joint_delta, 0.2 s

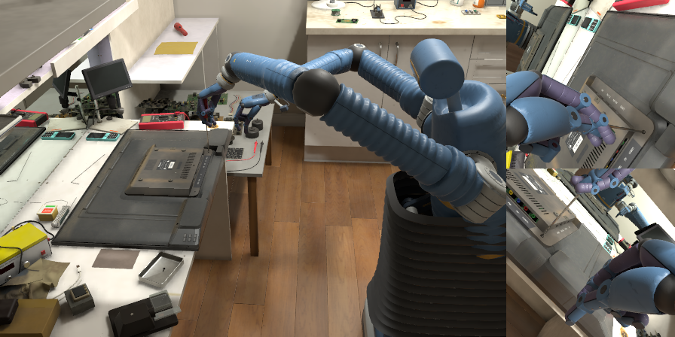R joints 119 64 -92 123 49 -61 64, 771 -270 86, 34 5 -94, 93 13 35, 1, tips 16 30 144, 15 57 142, 6 35 83, -9 31 70. L joints 143 5 -116 79 92 -64 59, 864 -150 169, 3 17 -99, -98 20 1, 0, tips 17 -52 142, 24 -37 140, 5 -47 143, -9 -36 58. Torso joints 117. Camera 533 1428 952, 10 -85 -52, -99 -10 -3

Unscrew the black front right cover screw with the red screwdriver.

R501499500500501499500501t499496499i500500500m500500500r500500499 L485434501420507327700500t502477492i494510495m499522488r500500501
